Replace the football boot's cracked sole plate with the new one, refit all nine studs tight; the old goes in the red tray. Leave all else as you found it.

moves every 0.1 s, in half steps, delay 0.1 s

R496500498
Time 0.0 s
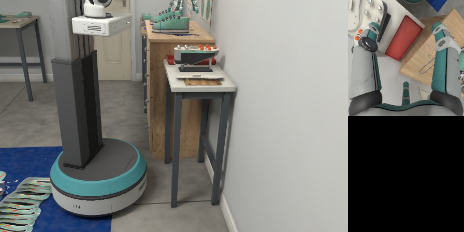C525 R517552744500600500524500597158t500410647i585472647m553573647r447573647l415472647e436451688

R496500498t500504500i496501500m498497500r502497500l504501500
Rt500507500i493502500m496494500r504494500l507502500
R498502494500502500500t500510500i491503500m494492500r506492500l509503500
R501502492t500510500i491503500m494492500r506492500l509503500
R503504492500504500500t500508500i490503500m494492500r506492500l510503500
R503504492500506498500t500506500i490503500m494492500r506492500l510503500
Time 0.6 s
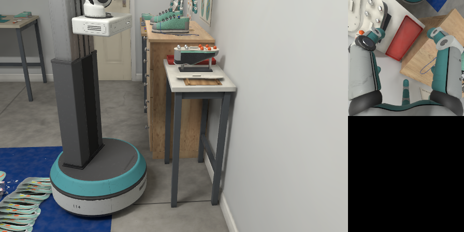C525 R518552743500600500525500597139t500423647i574476647m545563647r455563647l426476647e437451688

R503504488500506498500t500505500i490504500m494491500r506491500l510504500
R505504486502508500500t500506500i490504500m494491500r506491500l510504500
R507506484502508500500t500507500i490504500m494491500r506491500l510504500
R509508485500508500500t500508500i489503500m493491500r507491500l510503500
R509510483500510500500t500508500i489503500m493491500r507491500l511503500
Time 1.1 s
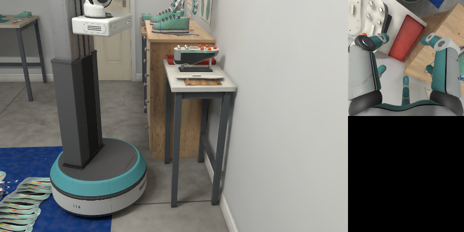C525 R520553741500600500532500595111t500433647i558481647m536549647r464549647l442481647e438451687

R511510481500512500500t500508500i489503500m493491500r507491500l511503500
R512510479500514500500t500508500i489504500m493491500r507491500l511504500
R514510477500514500500t500508500i489504500m493491500r507491500l511504500
R514510475500514498500t500509500i489504500m493491500r507491500l511504500
R516512473500516498500t500510500i489504500m493490500r507490500l511503500
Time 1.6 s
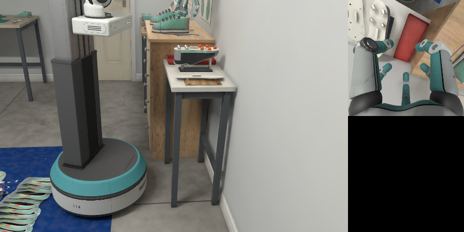C525 R524556736500600500543500590079t500446647i542487647m526536647r474536647l458486647e440452687

R518512473500518500500t500511500i489503500m493490500r507490500l511503500
R520514471500518500500t500511499i489503499m493490499r507490499l511504499
R520516469500520500500t500511499i489503499m493490499r507490499l512504499
R522516467500520500500t500511500i494502500m497495500r503495500l508503500
R522516465500522500500t500511500i495502500m497496500r503496500
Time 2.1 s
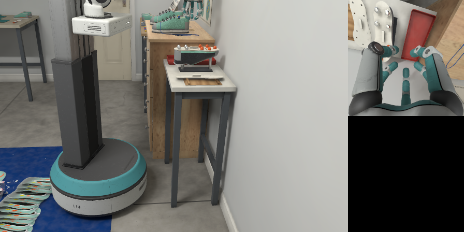C525 R530560728500600500558500581044t500463646i526491647m516522647r484522647l474492647e444454685

R523518463500522498500t500511500i495502500m497496500r503496500l504501500
R525518464500524498500t500508500i498501500m499499500r501499500l501500500
R525516464500524500500t500509496i485505493m491488493r509488493l516505493
R525516464500522500500t500501500i499500500m499499500r501499500l502500500
R524516466498522500500t500502501
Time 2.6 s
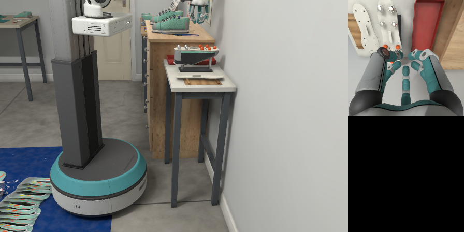C525 R538565719500600501575500567021t500478645i516495644m510514644r490514644l484495644e450456683

R522516467498522500500t500507498i493502496m496494496r504494496l507502496
R520516469500520498500t500500501i502499501m502502501r498502501l497499501
R518514471500518498500t500501499i498501499m499499499r501499499l501501499
R518514473500516500500t500497502i506498503m504505503r496505503l493498503
R518512473500516500500
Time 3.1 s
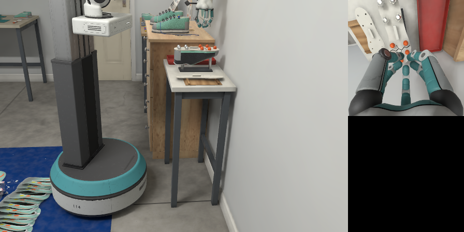C525 R545569711500600500586500551021t500480645i516495645m510514645r490514645l484495645e455460682

R516510475500516498500
R512510479500514498500
R512510479500512500500
R511510481500512500500
R509508483500512500500
